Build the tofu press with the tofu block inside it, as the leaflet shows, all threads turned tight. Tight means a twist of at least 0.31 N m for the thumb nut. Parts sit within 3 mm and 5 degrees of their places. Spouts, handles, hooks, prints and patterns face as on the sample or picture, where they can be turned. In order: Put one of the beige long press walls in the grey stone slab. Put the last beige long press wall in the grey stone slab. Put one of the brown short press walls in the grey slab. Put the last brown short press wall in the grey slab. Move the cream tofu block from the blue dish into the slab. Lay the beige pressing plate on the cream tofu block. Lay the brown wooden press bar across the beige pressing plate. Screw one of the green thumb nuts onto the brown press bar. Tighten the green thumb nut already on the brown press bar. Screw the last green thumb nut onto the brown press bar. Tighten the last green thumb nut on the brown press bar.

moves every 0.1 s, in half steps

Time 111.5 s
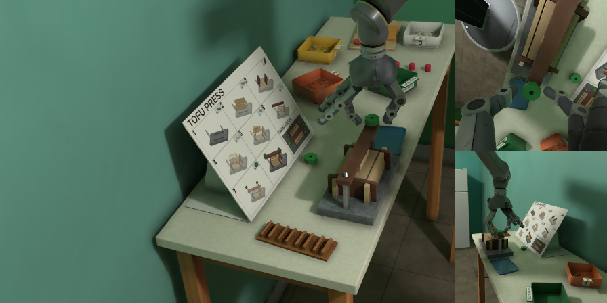C534 R567719598500600500400500503050t500462676i530625657m500535678r470625657e617581548

R501500502500394500500
R501500502500392500500
R500500500500392500500
R500500500500392500500
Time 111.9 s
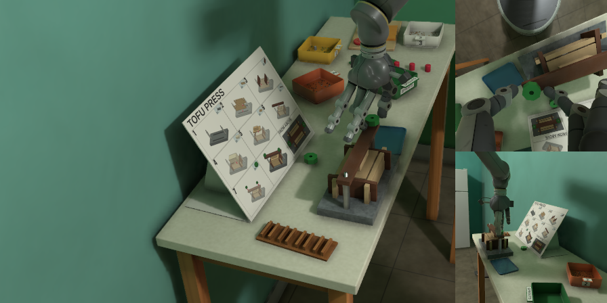C534 R567719598500600500423500436050t500462676i530625657m500535678r470625657e621581552

R500500500500392500500
R500500500500394500500
R500500500500394500500
R500500500500392500500
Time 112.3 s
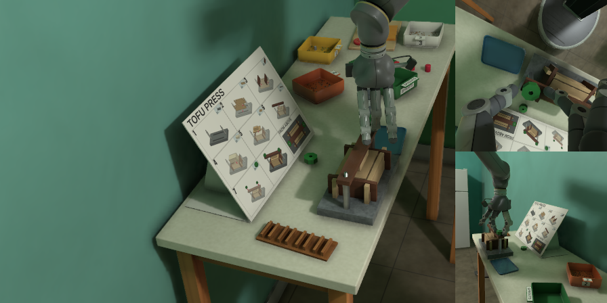C534 R567719598500600500506500400050t500462676i530625657m500535678r470625657e625582556

R500500500500400500500
R500500500500438500500
hold
hold
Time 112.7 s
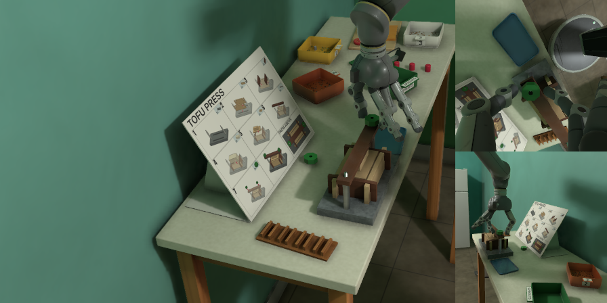C534 R567719598500600500552500415050t500462676i530625657m500535678r470625657e628583559

hold
R500500500t500504500m500496500
R497500499500502500500t500512500m500488500
hold
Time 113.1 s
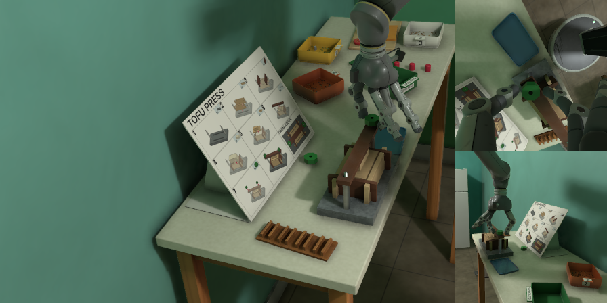C534 R567719598500600500551500414046t500464676i530625657m500533678r470625657e627583559

R499500498500510500500t500504499m500495499r500499501
R502500499500546500500t500508498i500496503m500488496r500496504
R502500499500584500500t500512496i500493506m500481493r500492507
R500500500500602500500t500513496i500493506m500481493r500491507
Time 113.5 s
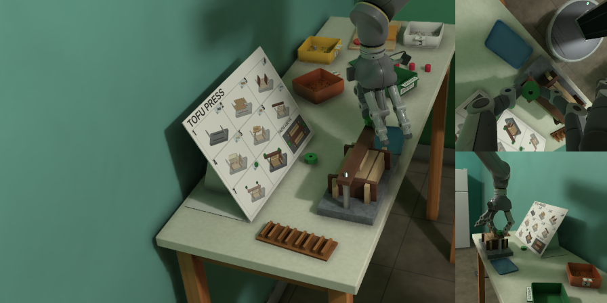C534 R566719598500600500519500402031t500471676i530621660m500525677r470621660e626582557

R500500500500608500500t500514496i500492506m500481494r500492507
R500498500500608500500i500492506r500492506
R500498500500608500500i500492506r500492505
R502500499500608500500i500492505r500492505
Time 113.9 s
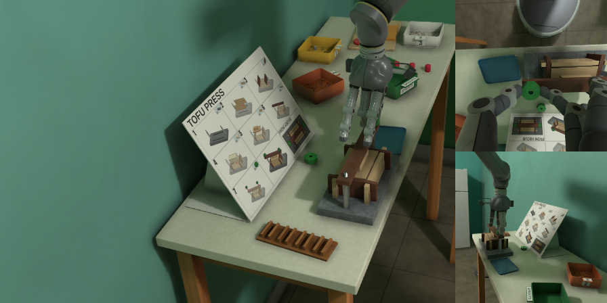C534 R566719598500600500441500419030t500472675i530612667m500525678r470611668e621581553

R502500499500610500500i500492505r500493504
R502500499499608498500r500493504
R501500497499608498500i500494503r500493504
R501500497500608500500
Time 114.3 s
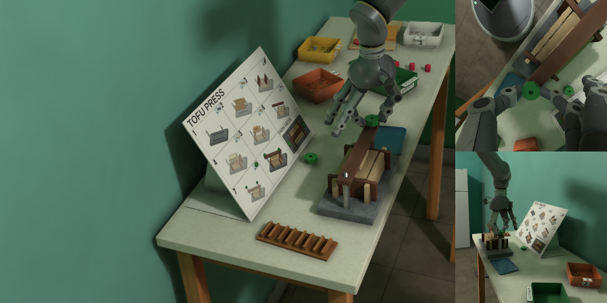C534 R566719598500600500401500490030t500472675i530604672m500525678r470602673e617581549

R501500497500608500500i500495502r500496502
R501500497500608500500i500495502
R501500497500608500500
R501500497500608500500i500496502m500480493r500498501
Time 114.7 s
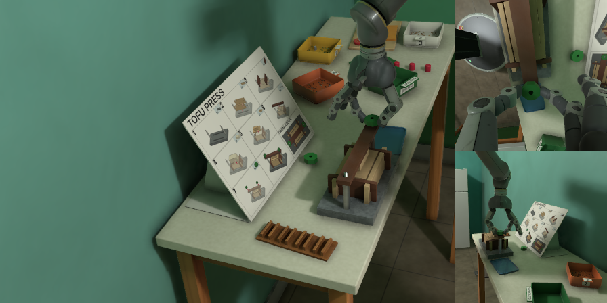C534 R566719598500600500425500566030t500472675i530597675m500525678r470598675e613581545

R499500498499608498500
R499500498499608498500
R499500498500608500500
R499500498500608500500
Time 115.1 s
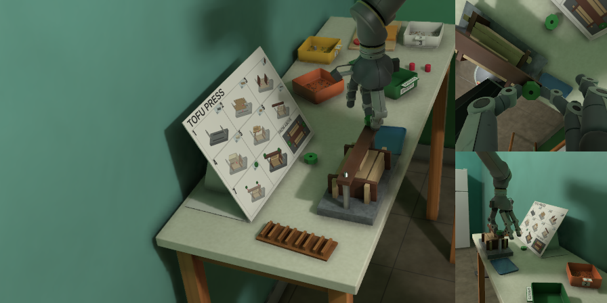C534 R566719598500600500499500600030t500472675i530595676m500525678r470597676e609581541

R499500498500608500500
R499500498500608500500
R499500498500606500500
R499500498500608500500
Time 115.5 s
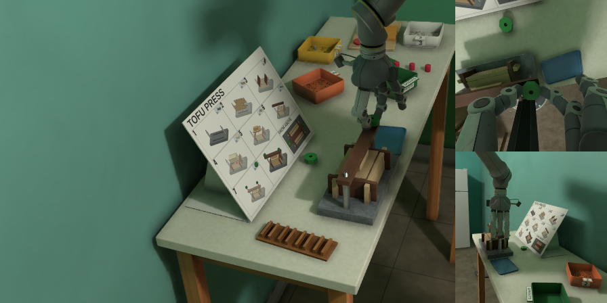C534 R567719598500600500566500575030t500472675i530594677m500525678r470597676e604582537

R499500498500608500500
R499500498500608500500
R499500498500608500500
R500500500500608500500
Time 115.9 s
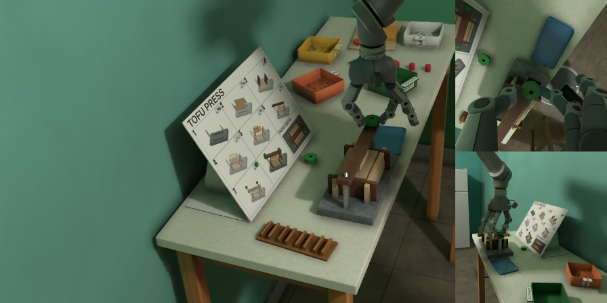C534 R566720598500600500600500492030t500472675i530594677m500525678r470597676e598584531

R500500500500608500500
R500500500500608500500
R500500500500600500500
R500500500500560500500
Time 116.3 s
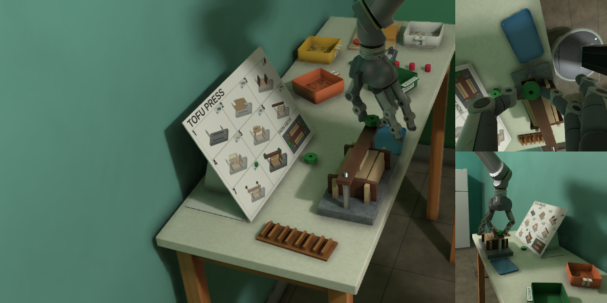C534 R566720598500600500563500422030t500472676i530594677m500525678r470597676e590588525

R500498500500520500500
hold
hold
Rt500510497m500485495
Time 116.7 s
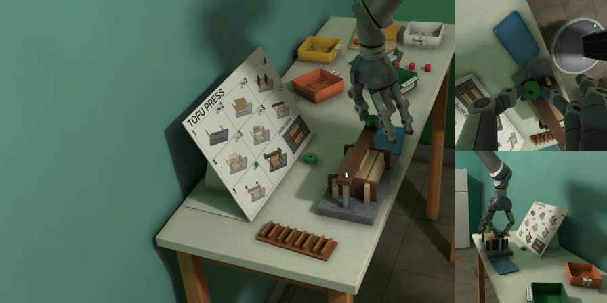C534 R566720598500600500556500417030t500472676i530594677m500525678r470597676e590589524

R500500500500498500500t500503499m500495499
Rt500499500m500501500
R500498500500490500500t500498500m500502500
R500500500500454500500t500497500m500503500
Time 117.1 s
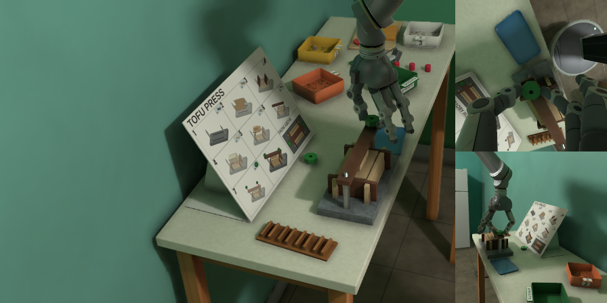C534 R566719598500600500563500422034t500470676i530594677m500528678r470597676e590588525

R500500500500416500500t500496500m500504500
R502500499500398500500t500492500i500515492m500508500r500514492
R502498499500392500500i500517491r500520488
R500498500500392500500i500517490m500504500r500520487
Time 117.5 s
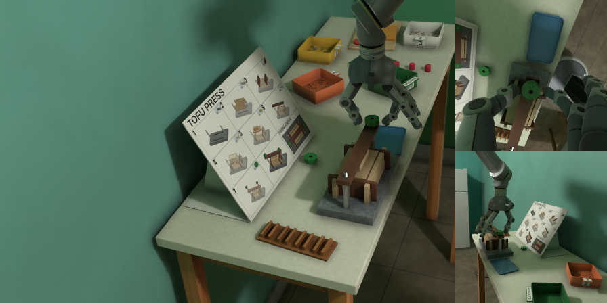C534 R566719598500600500599500489048t500463676i530608669m500535678r470612667e596585530

R500500500500392500500t500498500i500516489r500512491
R500500500500392500500i500513490r500508493
R500500500498392501500i500509492r500506495
R500498500498394501500i500504496r500505496
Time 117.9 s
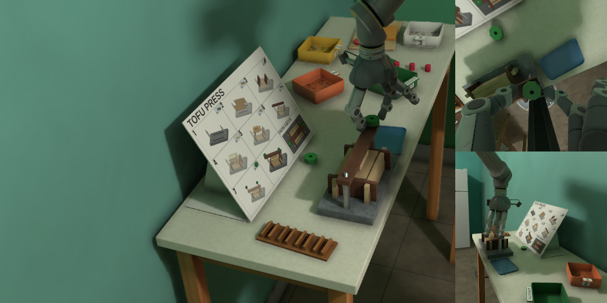C534 R566719598500600500575500566050t500462676i530621661m500535678r470623658e603583535

R501500502500394500500i500505496
R500500500500392500500i500505496
R500500500500392500500i500504496
R500500500500392500500i500501499
